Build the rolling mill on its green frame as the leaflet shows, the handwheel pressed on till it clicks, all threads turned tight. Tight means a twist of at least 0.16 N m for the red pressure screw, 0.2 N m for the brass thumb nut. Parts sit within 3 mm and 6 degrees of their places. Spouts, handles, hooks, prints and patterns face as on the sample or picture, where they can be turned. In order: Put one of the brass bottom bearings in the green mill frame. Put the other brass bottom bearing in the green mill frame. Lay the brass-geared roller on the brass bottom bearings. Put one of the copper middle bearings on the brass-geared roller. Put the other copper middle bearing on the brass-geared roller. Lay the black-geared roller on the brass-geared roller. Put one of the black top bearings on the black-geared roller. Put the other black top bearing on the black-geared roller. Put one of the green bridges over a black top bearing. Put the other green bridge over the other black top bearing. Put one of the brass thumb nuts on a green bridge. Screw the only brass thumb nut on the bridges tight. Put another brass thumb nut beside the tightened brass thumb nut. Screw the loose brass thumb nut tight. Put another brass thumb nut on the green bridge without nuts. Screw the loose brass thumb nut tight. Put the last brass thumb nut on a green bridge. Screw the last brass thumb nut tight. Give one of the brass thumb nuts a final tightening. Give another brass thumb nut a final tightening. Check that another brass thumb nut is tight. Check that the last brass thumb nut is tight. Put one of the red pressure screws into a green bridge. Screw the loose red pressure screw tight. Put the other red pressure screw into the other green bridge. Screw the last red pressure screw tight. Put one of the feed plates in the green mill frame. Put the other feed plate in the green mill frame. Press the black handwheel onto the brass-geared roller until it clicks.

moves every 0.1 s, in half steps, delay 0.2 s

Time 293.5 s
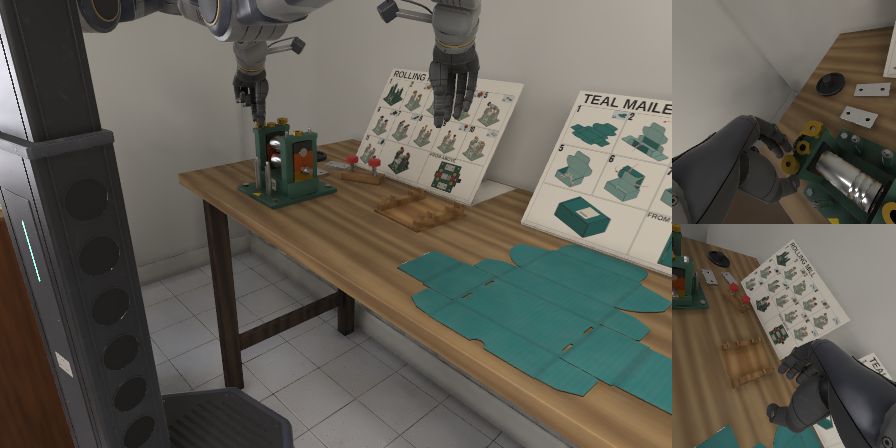C524 R545540460500600500527500596044t515517624i522576626m504576626r487576621l473578609e510483363 L453557537500600500522500403031t515476625i524430625m506430625r490460566l478461560e403488559

Lt500495500
Li500504500m500505500
Lt500497500i500504500m500505500
Lt500502500i500504500m501500500
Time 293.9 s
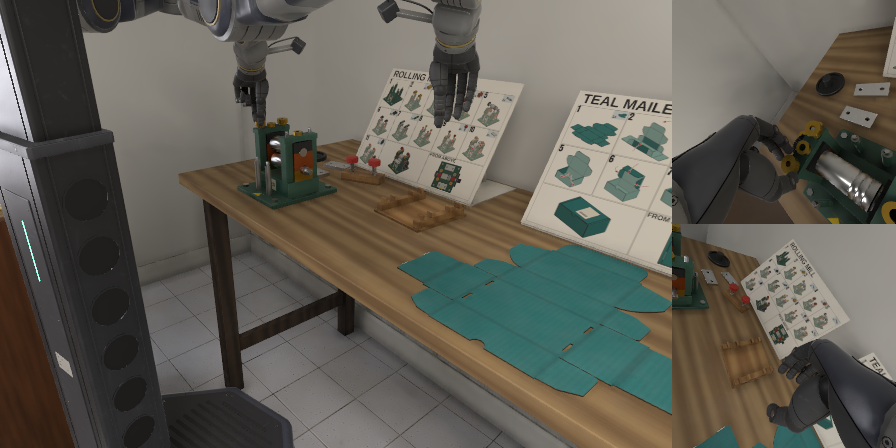C524 R545540460500600500527500596044t515517624i522576626m504576626r487576621l473578609e510483363 L453557537500600500522500402022t515472624i524434625m506435625r490460566l478461560e403488559

Lt500499499i500499500m500501499
Lt500493498i499501499m500503498r500500499l501500499
Lt500489498i499504499m500506498r500500497l501500497
hold
Li500505499r500500497l501500497
L498500501500502500500r500500497
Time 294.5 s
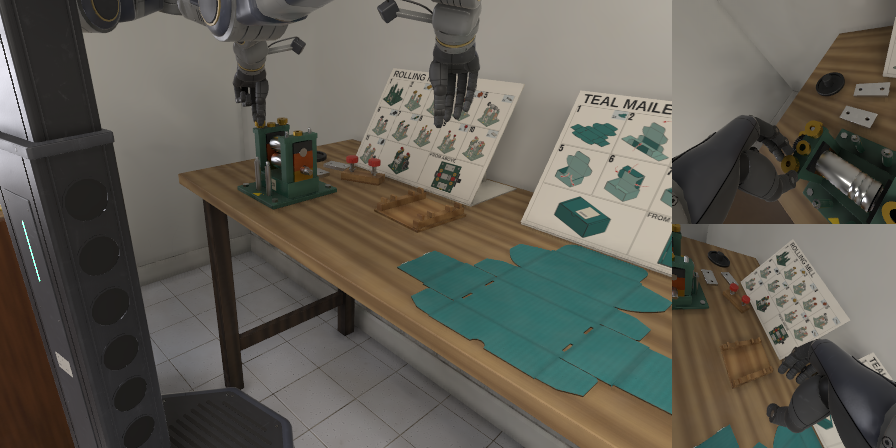C524 R545540460500600500527500596044t515517624i522576626m504576626r487576621l473578609e510483363 L453557537500600500522500402019t515470624i523435625m506436625r490460563l479461557e403488559

L498500501500506500500l501500498e499482498
L498500501500516500500r500500497l500500498e495464497
L498500501500530500500
L498500501500556500500r500499497l500500498e456472505
